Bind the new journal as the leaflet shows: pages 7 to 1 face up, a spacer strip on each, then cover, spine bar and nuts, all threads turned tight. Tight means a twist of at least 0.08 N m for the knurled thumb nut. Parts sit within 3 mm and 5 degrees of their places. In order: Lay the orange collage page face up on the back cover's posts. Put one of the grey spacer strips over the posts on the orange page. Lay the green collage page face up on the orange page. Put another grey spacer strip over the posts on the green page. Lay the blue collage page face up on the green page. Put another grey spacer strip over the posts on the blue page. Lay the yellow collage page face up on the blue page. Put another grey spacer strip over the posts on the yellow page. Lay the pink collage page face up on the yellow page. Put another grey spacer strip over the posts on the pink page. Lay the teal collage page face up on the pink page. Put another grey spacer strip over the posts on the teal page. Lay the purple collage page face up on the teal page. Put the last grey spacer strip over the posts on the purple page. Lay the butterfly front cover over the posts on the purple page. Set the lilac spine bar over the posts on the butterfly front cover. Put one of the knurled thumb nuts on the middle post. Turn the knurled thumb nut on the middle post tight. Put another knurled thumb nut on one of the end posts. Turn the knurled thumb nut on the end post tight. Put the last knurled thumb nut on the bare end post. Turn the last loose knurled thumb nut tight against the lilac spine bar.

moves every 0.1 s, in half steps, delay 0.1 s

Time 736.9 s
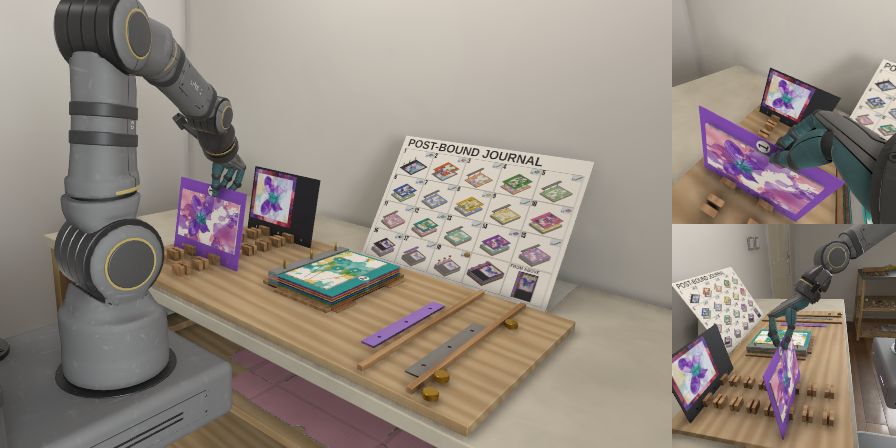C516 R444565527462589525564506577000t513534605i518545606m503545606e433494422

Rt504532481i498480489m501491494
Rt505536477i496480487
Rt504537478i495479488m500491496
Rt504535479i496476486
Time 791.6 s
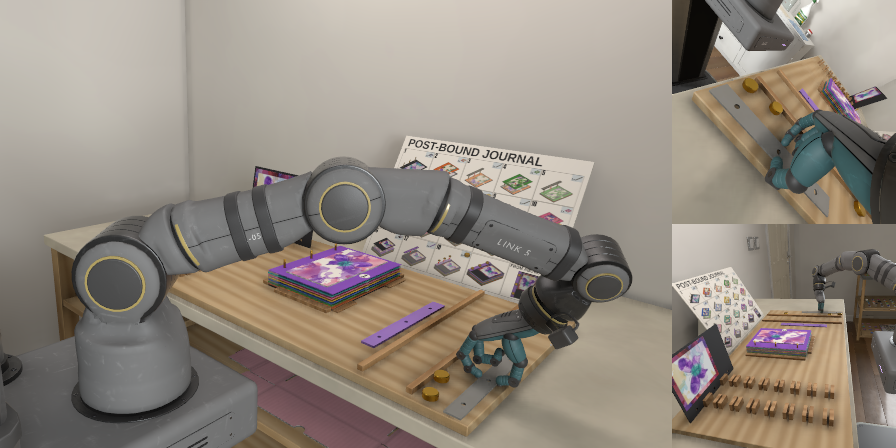C516 R557601419500600500419500558008t515522592i516554592m505532556e504537406

R500482500
R500470500
R498458501
R498436501
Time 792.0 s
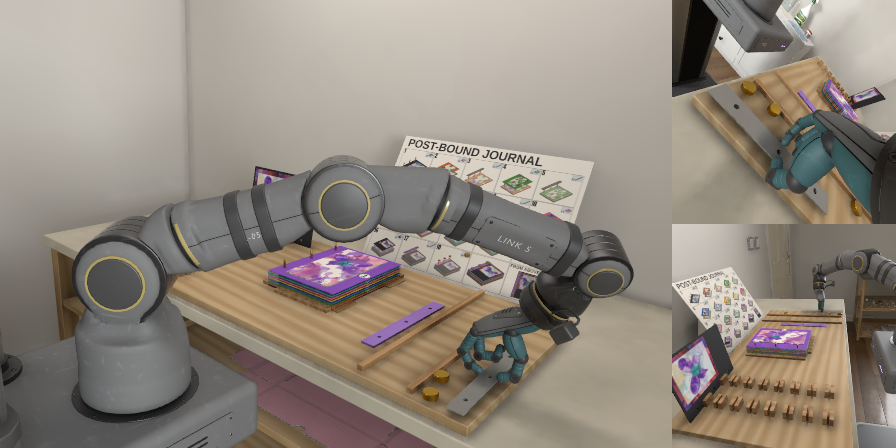C516 R557599419500600500419500558008t514523592i516554592m505532556e504536406

R498422501
R500434500
R500460500
hold
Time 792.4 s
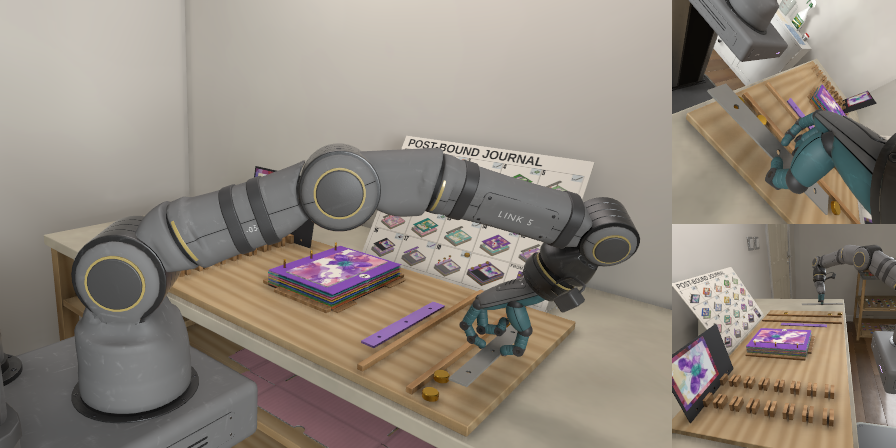C516 R557589419500600500419500558008t514523592i516554592m505532556e502533406

hold
hold
hold
R477496541500502500500e480462525
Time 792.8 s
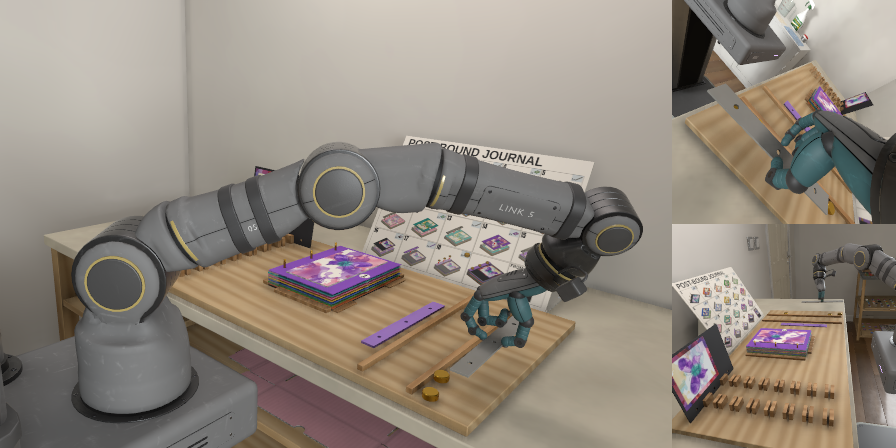C516 R557587419500600500419500558008t514523592i516554592m505532556e502532405

R452494581
R430490614
R422490623
R421490625502502499500
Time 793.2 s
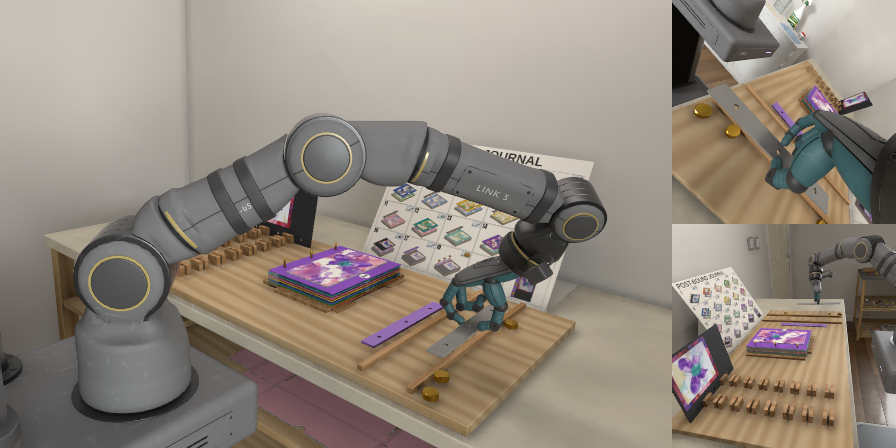C516 R550586431500600500419500559008t514523592i516554592m505532556e498525410

R420490627
R420488627502502499500
R421490629500502500500
R420490627500502500500
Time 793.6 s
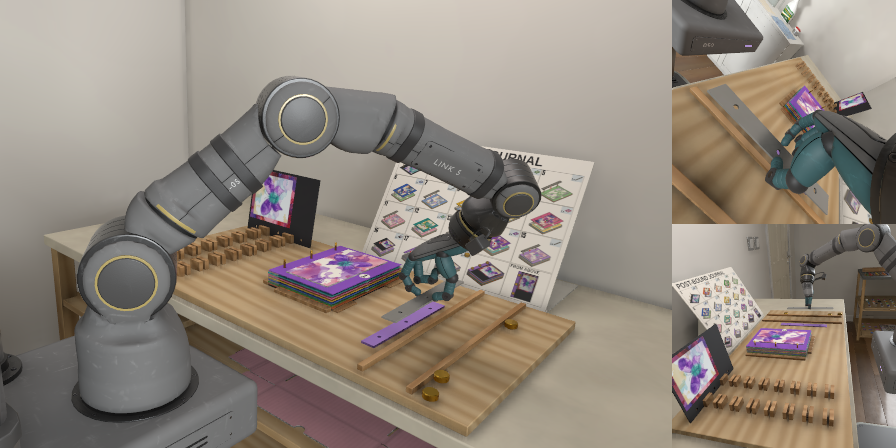C516 R537585451501600500420501560008t514523592i516554592m505532556e489515417

R420490627500502500500
R420490627
R420488627502502499500
R423490628502502499500
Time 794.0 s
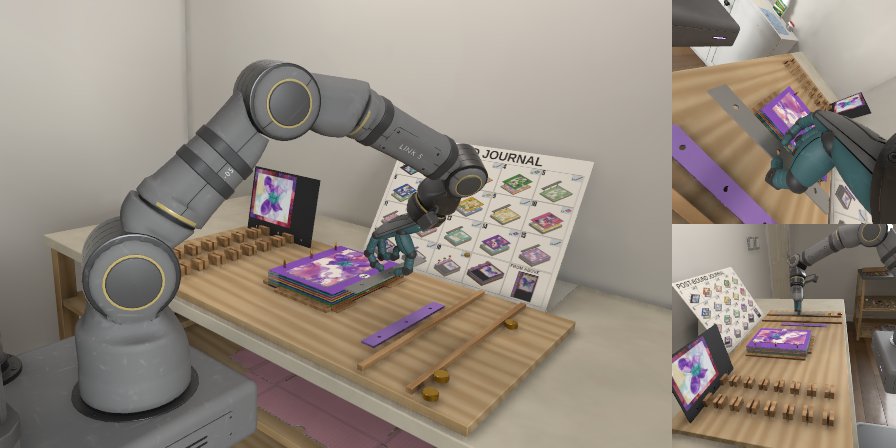C516 R525583472501600500420501560008t514523592i516554592m505532556e483511422

R422490626
R422490626502502499500
R423494625
R429514615502502499500
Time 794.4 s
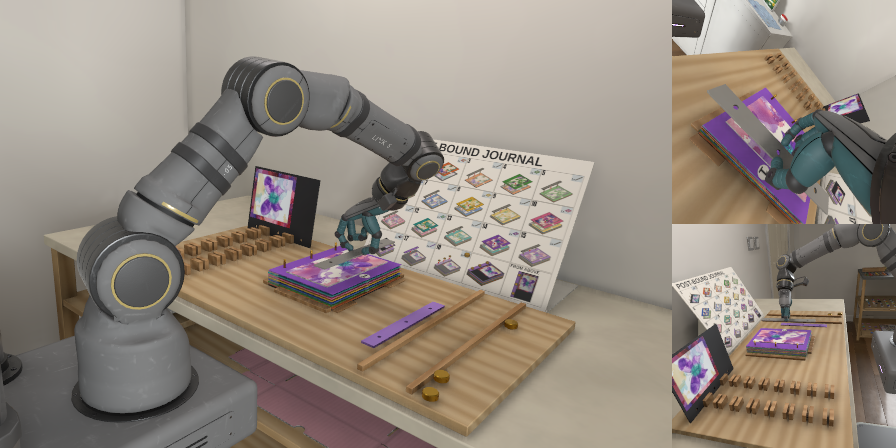C516 R512582492502600500421502561008t515523592i516554592m505532556e479510429

R439536598
R460538564
R478524533
hold
